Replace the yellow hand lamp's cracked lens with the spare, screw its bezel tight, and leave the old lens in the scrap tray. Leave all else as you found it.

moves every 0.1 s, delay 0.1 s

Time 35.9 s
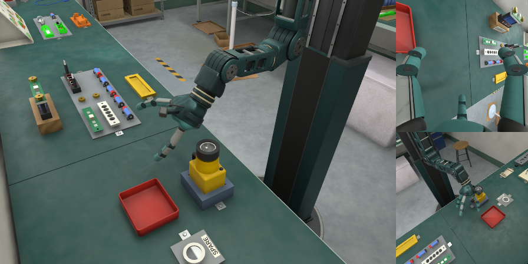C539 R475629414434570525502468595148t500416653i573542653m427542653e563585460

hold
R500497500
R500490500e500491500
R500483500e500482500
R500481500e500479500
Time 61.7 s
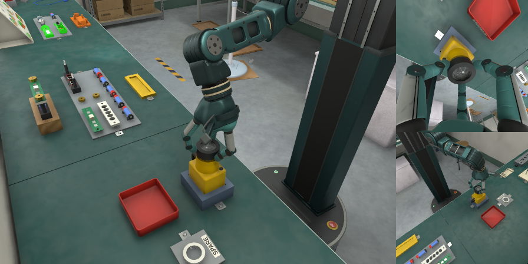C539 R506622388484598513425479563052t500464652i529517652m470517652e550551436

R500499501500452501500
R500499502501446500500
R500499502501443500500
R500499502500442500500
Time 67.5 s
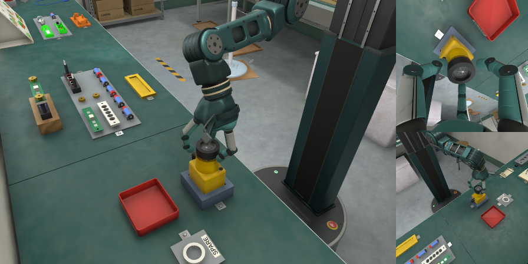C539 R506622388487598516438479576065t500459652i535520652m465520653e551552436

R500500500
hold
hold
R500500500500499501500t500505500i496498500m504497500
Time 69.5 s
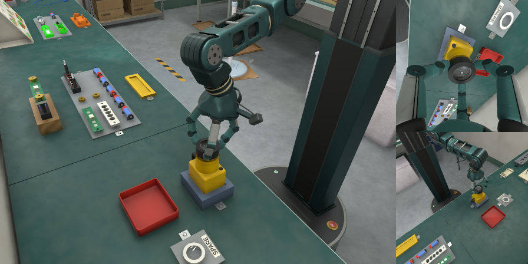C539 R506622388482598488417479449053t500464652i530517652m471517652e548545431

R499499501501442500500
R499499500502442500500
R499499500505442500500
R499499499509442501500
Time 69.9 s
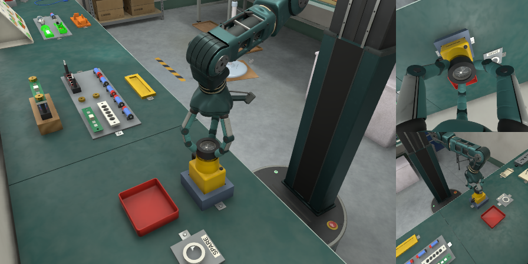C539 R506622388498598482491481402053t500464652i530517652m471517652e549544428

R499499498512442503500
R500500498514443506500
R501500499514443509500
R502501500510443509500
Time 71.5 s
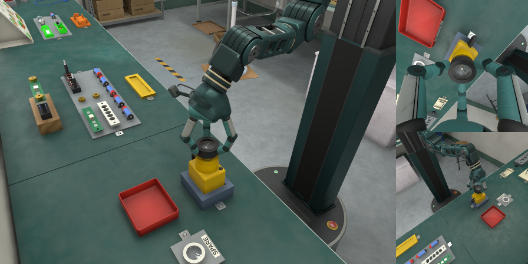C539 R506620388499600500585501553052t500465652i530518652m471516652e566566446

R501496500i489492496
Ri489492496
Ri489492496
Ri489492496
Ri489492496
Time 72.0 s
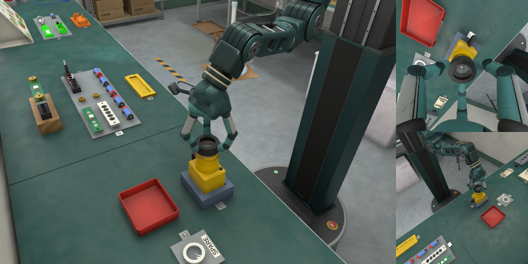C539 R506619388499600500585501553052t500465652i530518652m471516652e566566446

R500498500t500510497i487490495m511494496
R499490502t500513496i483488493m516491494
R497481505499502502500t500514496i482488493
R491482516496505506500i482488493m516491494
R484489528494509510500i482487493
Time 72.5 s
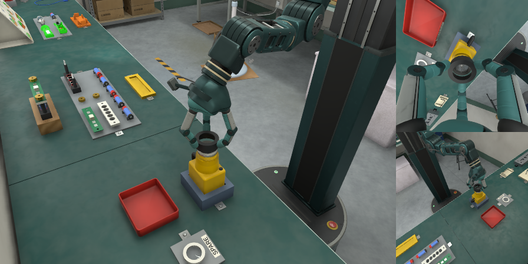C539 R505614389497600499586503551051t500466652i530517652m472516652e567567448

R481497534493511512500i482487493
R481503532492512513500i482487493
R483507530491512513500i482487493
R483508529491512513500i482487492
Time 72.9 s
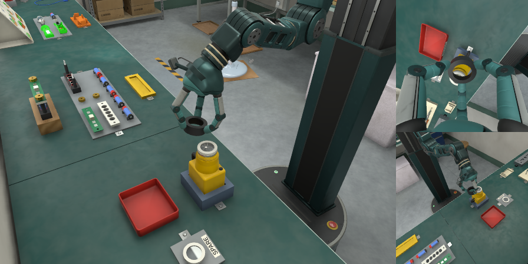C539 R498612401482598491590520539051t500466652i530517652m472516652e572572457

R483509528490511513500i482487492
R483509529490511513500i482487492
R482509531489511512500i482487493m516492494
R481508532489510511500i482487493m516492494
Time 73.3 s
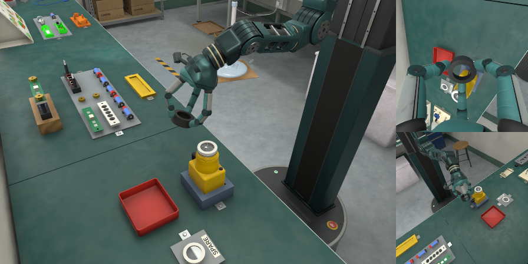C539 R490616414460590481589543517051t500466652i530517652m472516652e582576468

R483507529491508509500i482487493m516492494
R486505524494506506500i482487492m516492494
R491503515497503503500i482487492m516492494
Ri482487492m516492494
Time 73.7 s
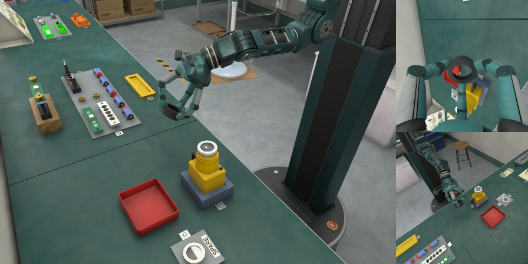C539 R483618425449582476585553502051t500466652i530517652m472516652e585577472

Ri482487492m516492494
Ri482487492m516492494
Ri483487492m516492494
Rt500514495i483487492m516492494 B508500500
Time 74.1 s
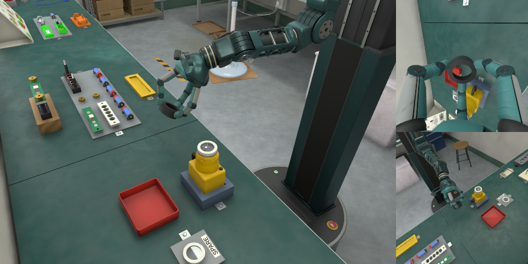C539 R482619426448582476584554502051t500466652i530517652m472516652e585577472

Ri483487492m516492494 B523500500
Ri483487493m517492494 B539500500
Ri483487493m517492494 B550500500
Ri483487493m517492494 B554500500
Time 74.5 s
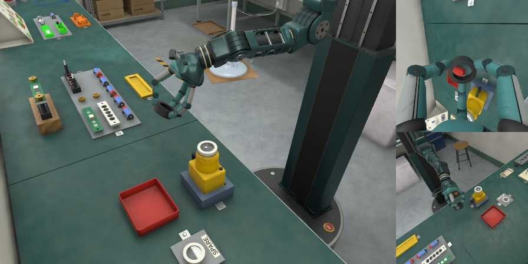C539 R477617423447581475584555501051t500466652i530517652m472516652e578577468

Ri483487493m517492494 B551500500
Ri483487493m517492494 B539500500
Ri483487493m517493494 B522500500
Ri483487493m517493494
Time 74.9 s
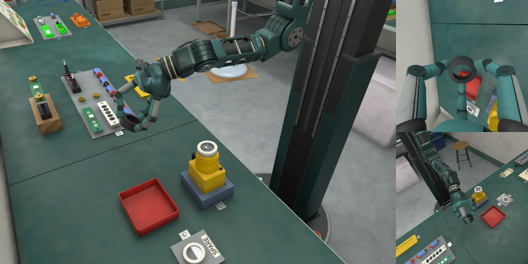C539 R456620411449582476585553502051t500466652i530517652m472516652e560577458

Ri483487493m517493494
Ri483487493m517493494
Ri482487493m517493495
R497502498500500500500i482487493m517493495
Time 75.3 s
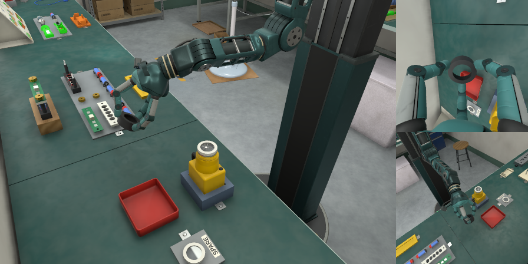C539 R457618411448582476584554502051t500466652i530517652m472516652e559577457

Ri482486492m517493494
Ri482486493m517493494
Ri482486493m517493494
Ri482486493m517493494
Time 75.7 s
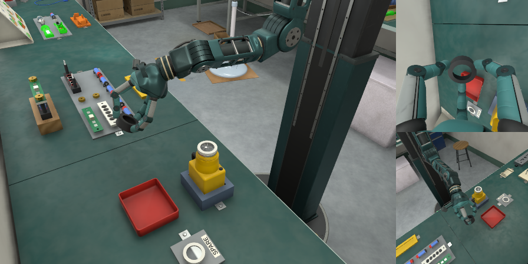C539 R456619411448582476584554502051t500466652i530517652m472516652e558577457

Ri482486493m517493494
Ri482486492m517493494
R499505499i482486492m517493494e500504500
R500511500i482486492m517493494e500511500
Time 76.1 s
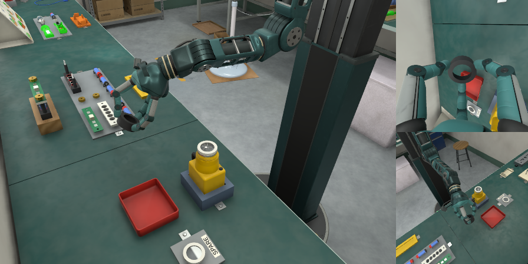C539 R456619411448582476584554502051t500466652i530517652m472516652e559577457

R501518500i482486492m517493494e500518500
R500524500i482486492m517493494e500521500
R500527500i482486492m517494494e499522500
R499524500i482486492m517494494e500522500
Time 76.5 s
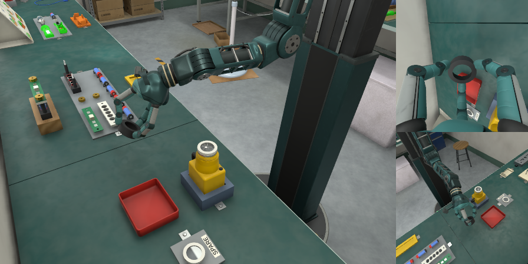C539 R456627411448582476584554502051t500466652i530517652m472516652e558585457

R500522500i482486492m516494494e500522500
R500521500i482486492m516494494e500522500
R500521500i482486492m516494494e500522500
R500521500i482486492m516494494e500522500
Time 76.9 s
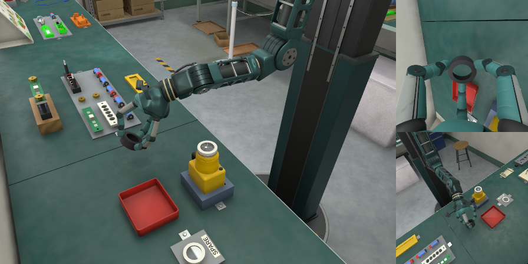C539 R456637411448582476584554502051t500466652i530517652m472516652e558595457

R500521500i481486492m516494494e500522500
R500520500i481486492m516494494e500522500
R500514500i482486492m516494494e501521500
R500506500i482486492m516494494
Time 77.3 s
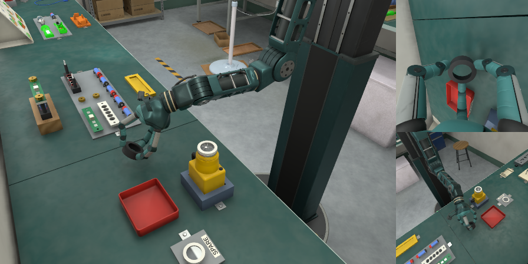C539 R456644411448582476584554502051t500466652i530517652m472516652e558601457

Ri482486492m516494495
Ri481486492m516494495
Ri481486492m516494495
Ri481486492m516494495
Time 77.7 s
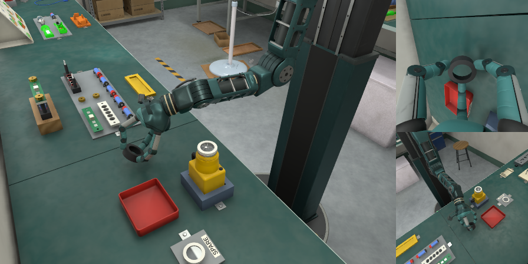C539 R456646411448582476584554502051t500466652i530517652m472516652e558604457

R500501500500500499500t501513496i482486492m516494494
R498503499502500495500t501513496i482486492m516494494
R495505498505500491500t501513496i481486492m516495495
R493505497506500487500i481486492m516495495
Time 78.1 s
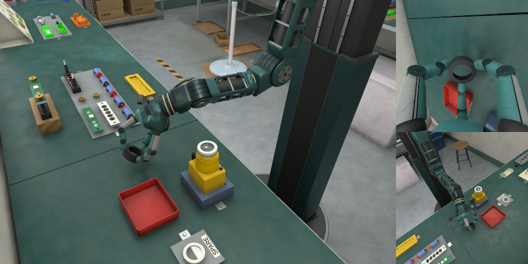C539 R455647411453586478587549503051t500466652i530517652m472516652e555604456

R493505496507500485500i481486492m516495495
R493504496508500484500t501513496i481486492m516495495
R494504496508500484500t501513496i481486492m516495495
R494505497508500484500t501513496i481486492m516495495
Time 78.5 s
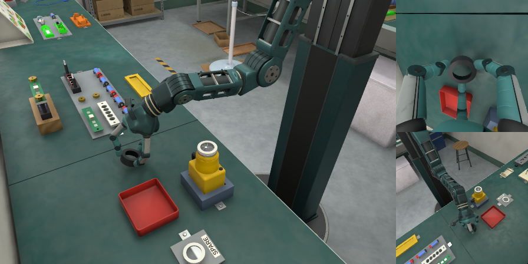C539 R453649409470595486595531507051t500466652i530517652m472516652e547601451

R495506498507500484500t501513496i481486492m516495495
R496506498507500485500t501513496i481486492m516495495
R497506498506500487500t501513496i481486492m516495495
R498507499505500491500t501513496i481486492m516495495
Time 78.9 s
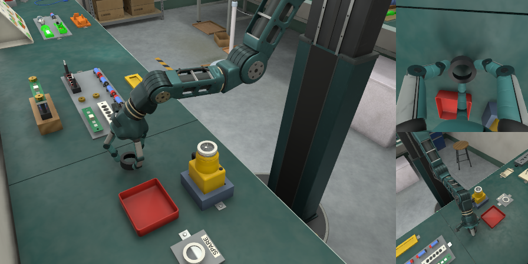C539 R452652409494600497599506509051t500466652i530517652m472516652e531593443

R499507500503500494500t501513496i481486492m516495495
R500507500t501513496i481486492m516495495
R500505500t501513496i481486492m516495495
R500503500t501513496i481486492m516495495
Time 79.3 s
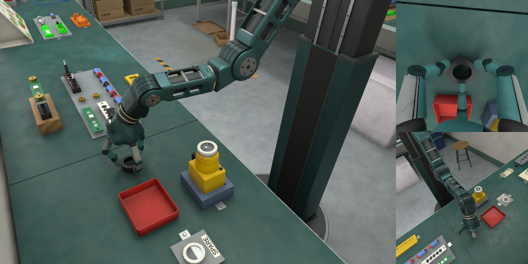C539 R452655409500600500600500509051t500466652i530517652m472516652e528591441

Rt501513496i481486492m516495495
Rt501513496i481486492m516495495
Rt501513496i481486492m516496495
Rt501510497i486489494m512497496
R500500500500501500500t500503499i495496499m504499499
R500499500500502500500t500499500i501500500m499500500
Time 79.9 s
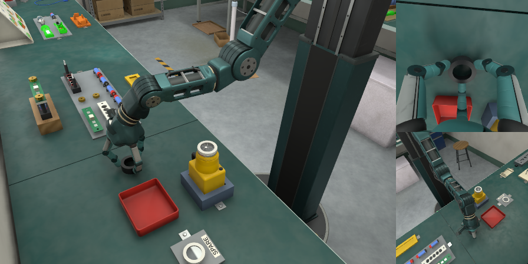C539 R452655409499600500600501509052t500465652i530517652m471516652e528591441

Rt500499500
R500498500t500499500i501501500m499501500
R500490500t500498500i501501500m498501500
R500479500t500494500i505503500m493504500
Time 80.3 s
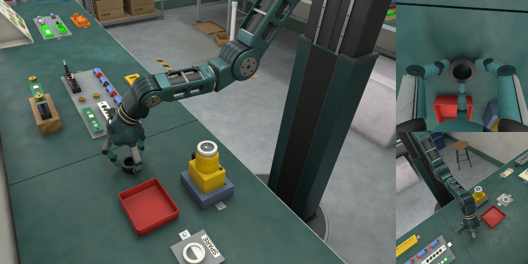C539 R452653409500600500600500507057t500463652i532519652m470518652e528591441

R502466500499499501500t500493500i505503500m493504500
R506456499498498501500t500496500
R512451498496495503500
R519450496494493505500
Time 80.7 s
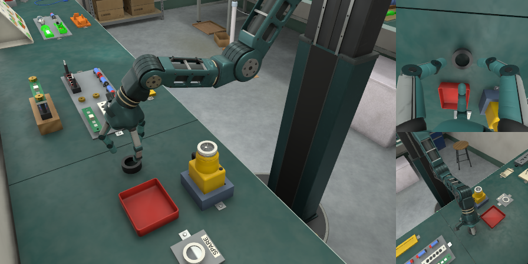C539 R453639408498600498600503509069t500457652i537521652m463521652e529592442

R528453495493491507500
R535458493492490508500
R542464492492489509500
R546470490491489509500
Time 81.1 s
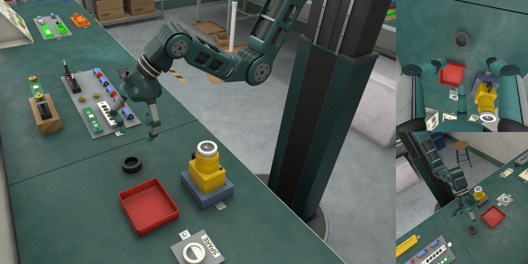C539 R467619405486598485596517523069t500457652i537521652m463521652e541599447

R550476489491489510500
R552480489492489511500
R553485489493490511500
R553489488493491510500
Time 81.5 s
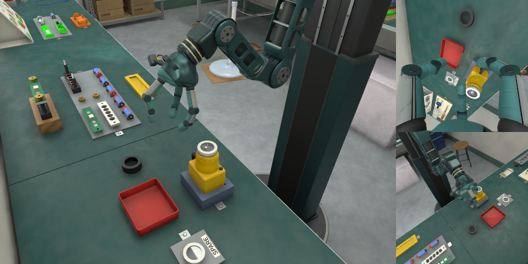C539 R485610401475593472588533533069t500457652i537521652m463522652e554603452

R552494488494492508500
R548497489495493507500
R537501491496495505500
R526503494498497503500
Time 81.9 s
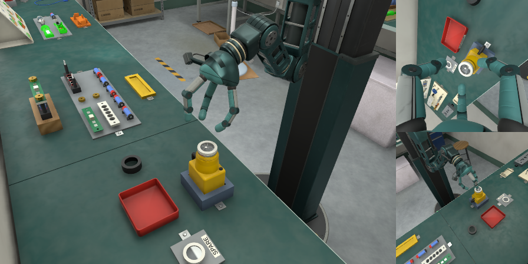C539 R506608396467587463580546539069t500457652i537521652m463522652e570605464

R515504497499498502500
R507504498
R502503499
hold
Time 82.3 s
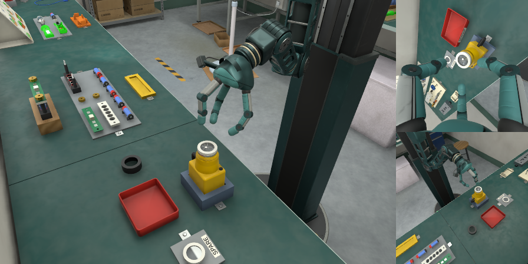C539 R511609395466585461578549540069t500457652i537521652m463522652e574605471

R500501500
hold
hold
hold
R496504496504500496500t500504500i496498500m504498500
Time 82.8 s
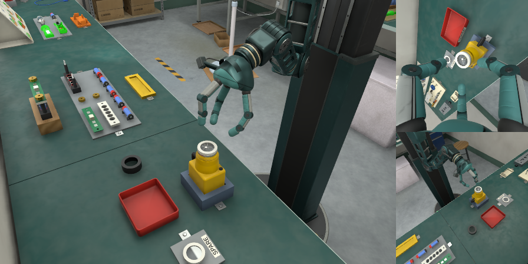C539 R511609395466585461578549540069t500457652i537521652m463522652e574605471

R493508492509500492500
R491509489513500489500t500500501i499499500m501499500
R491508489515499488500t500504500i494496499m506496499
R491507490515499488500t500502500i499499500m501499500
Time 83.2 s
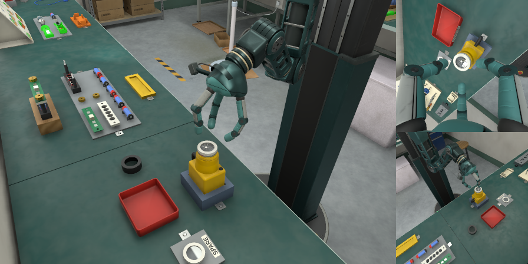C539 R508613391479594475583531546062t500460652i534519652m466519652e565605456

R492508491515500488500t500506499i494496499m506496499
R494510493514500488500t500500501i501501501m499501501
R496512495513500489500t500499501
R497513497510500492500
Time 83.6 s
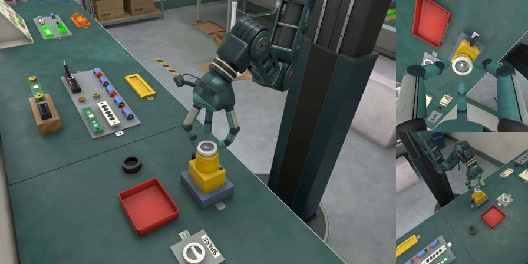C539 R506617389496600495586507550057t500463653i532518652m468518652e555601443

R499513498506500495500t500499500
R500510500
R500506500
R500503500
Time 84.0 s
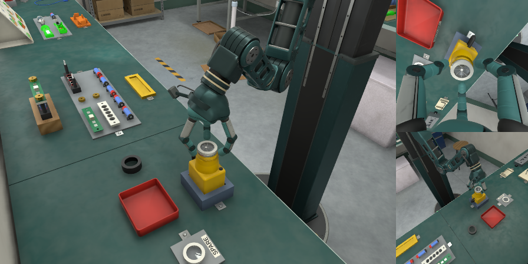C539 R506621388500600500586500551059t500462653i533519653m467519653e553601441

hold
hold
R500500500
Rt500504500i497498500m503498500
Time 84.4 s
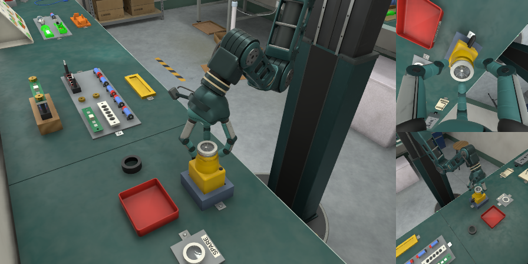C539 R506622388500600500586500551059t500462653i533519653m467519653e554601442

Rt500506500i495497500m505497500
R500500500500501500500t500506500
Rt500506500i495497500m505497500
Rt500504499i496498499m504498499
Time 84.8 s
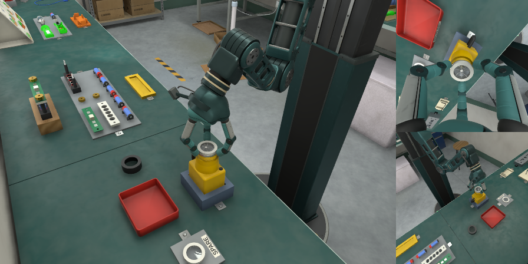C539 R506622388500600500587500550048t500468653i528516653m472516653e554601442

Rt500507498i491495497m509495497
Rt500511496i487492495m514492495
hold
hold
R499498500t500509497m512493496
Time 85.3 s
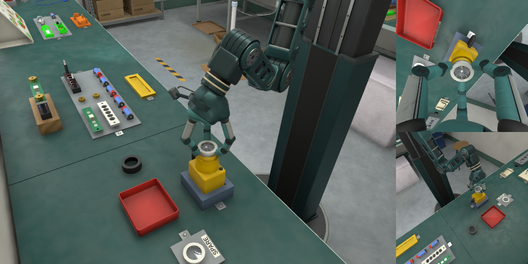C539 R506622388500600500587500550043t500470652i526515652m474515652e554601442

R500496500i489494496
R500493500m511493496
R500490500t500508497i491495496m510494496
R500488500
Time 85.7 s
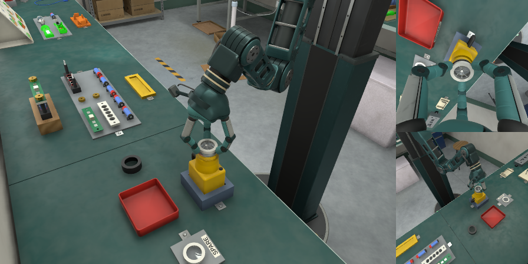C539 R506620388500600500587500550043t500470652i526515652m474515652e553601441

R500488500
R500491500t500510497i488493496m512493495
R500493500m513492494
Ri487493495
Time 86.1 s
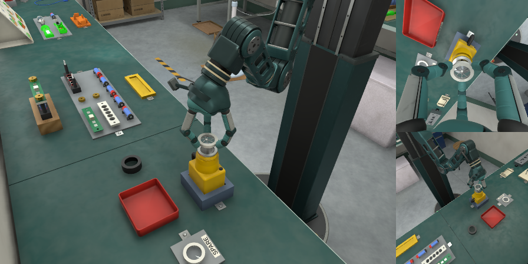C539 R506616388500600500587500550043t500470652i526515652m474515652e552600439

Rt500511496
Rm513492495
hold
R498499500
R491497497497500503500
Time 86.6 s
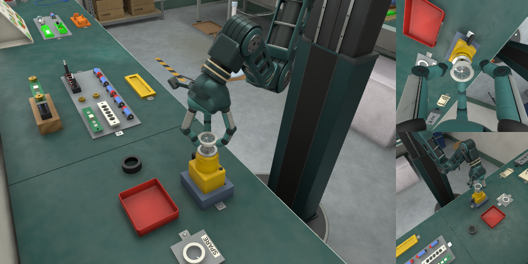C539 R506615388500600500587500550043t500470652i526515652m474515652e551599438

R484495494494500506500
R478496493491501510500
R474499492489501512500
R473503492487500514500
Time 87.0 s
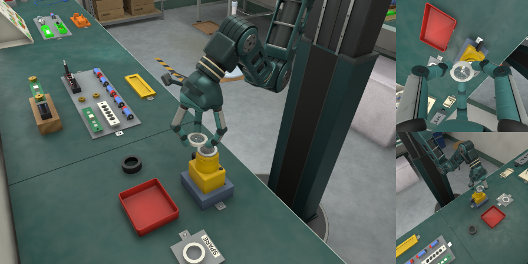C539 R498614386490599491586513549043t500470652i526515652m474515652e551600439

R474506492486500515500
R475509491485500516500
R474512491486500516500
R474519491487500514500
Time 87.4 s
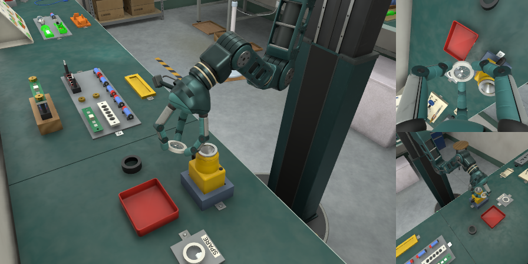C539 R485617381467590470580543543043t500470652i526515652m474515652e557603449

R475526492488500512500
R481529494492500508500
R489526496
R495518498
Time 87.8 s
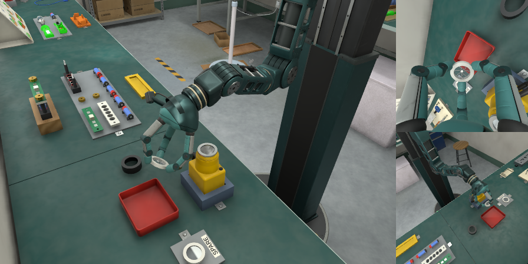C539 R477627378458581460574556537043t500470652i526515652m474515652e560604453

R499510500
R500504500
hold
R500500500
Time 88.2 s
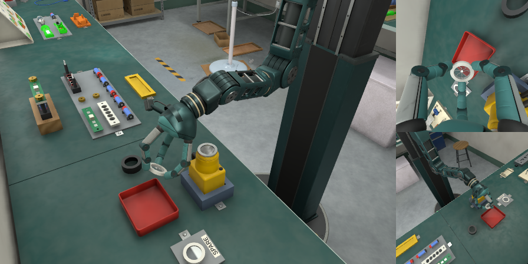C539 R477630378457581460574557537043t500471652i526515652m474515652e560604454

hold
R500501500501500499500
R497507497504500496500
R493514494507500492500
R490517492510500489500
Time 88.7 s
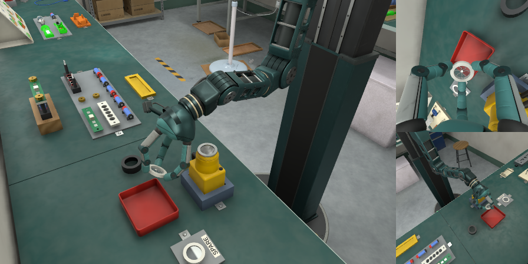C539 R476632377460584463576552539043t500471652i526515652m474515652e559604452

R490517491513500487500
R491516491513500486500
R492516492513500486500
R493517494513500486500
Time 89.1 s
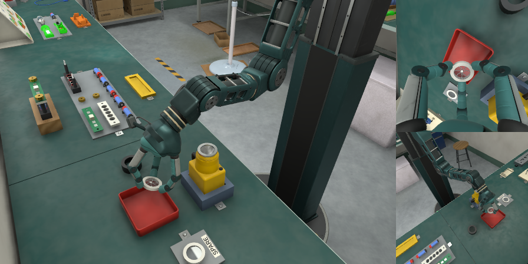C539 R473639374477595479584530546043t500471652i526515652m474515652e548600442

R494518496513500486500
R496521497512500487500
R497524498510500489500
R499524499506500494500
